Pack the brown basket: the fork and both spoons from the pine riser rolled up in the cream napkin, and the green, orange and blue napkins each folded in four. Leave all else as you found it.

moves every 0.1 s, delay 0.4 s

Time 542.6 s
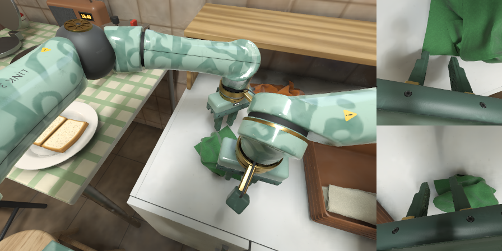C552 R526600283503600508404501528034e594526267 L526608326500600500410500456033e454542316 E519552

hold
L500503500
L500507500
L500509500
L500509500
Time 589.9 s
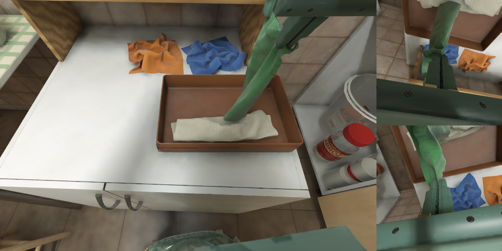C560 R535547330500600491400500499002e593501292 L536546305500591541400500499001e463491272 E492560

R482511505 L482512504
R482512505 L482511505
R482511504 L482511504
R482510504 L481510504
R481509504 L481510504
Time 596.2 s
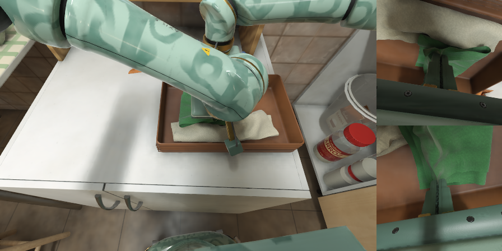C560 R515602333500600492400500500002e579530306 L515598308500591541400500499001e448518288 E492560

R497507500 L497508499
R497506500 L497507500
R497505499 L496506500
R498503499 L497504499
hold
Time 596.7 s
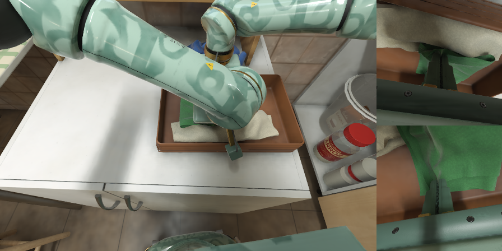C560 R515608333500600492400500500002e579534307 L516603308500591541400500499001e450521289 E492560

hold
hold
L500501500
L500502500
L500503500
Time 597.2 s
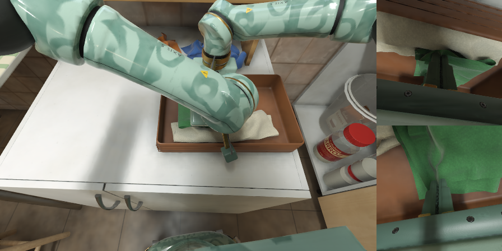C560 R514610333500600492400500500002e577535307 L514606308500591541400500499001e449523290 E492560

L500504499
hold
L500502499
hold
hold
hold
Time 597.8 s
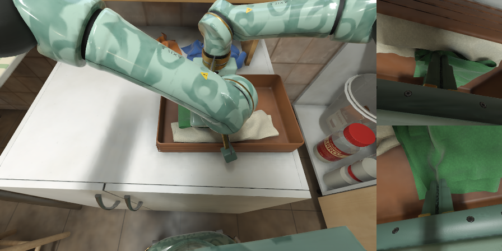C560 R514610333500600492400500500002e577535307 L514607308500591541400500499001e449524290 E492560

hold
hold
R504501499500500501528 L505501499500500501530
R508501499 L509501499
R509501500 L510500499
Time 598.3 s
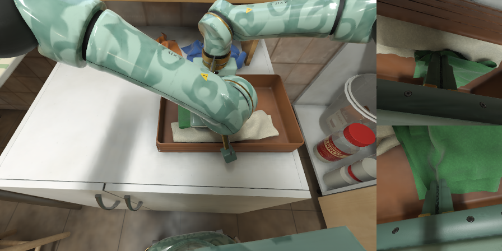C560 R514610333500600492400500500002e577535307 L514607308500591541400500499001e449524290 E492560

R506501500 L506499500
R503501499 L503500500
hold
hold
hold
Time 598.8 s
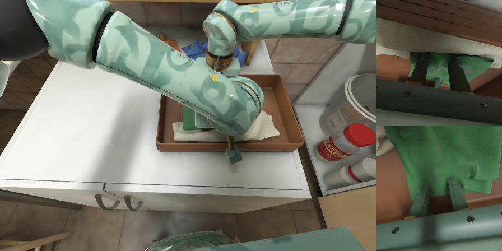C560 R517610333499600492400499500030e580535306 L517608308499591541400499499031e452524289 E492560

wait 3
R501495500499500500500 L500494499499500499500
R501488500 L500488498
R500480500 L500481498
R500475499 L500477498499501499500
R501473500 L498475498
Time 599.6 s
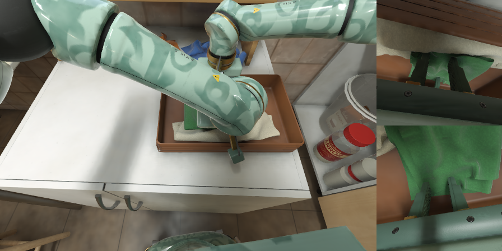C560 R517610333500600492400500500030e581535306 L518608308499591541400500499031e453525289 E492560

R503473499500501499500 L494476500498501500500
R512475498500505499500 L484477503498505502500
R521479497501510499500 L472480505498510504500
R525483496501514499500 L463485507498513505500
R525486496502516499500 L460488509498514506500e456501498
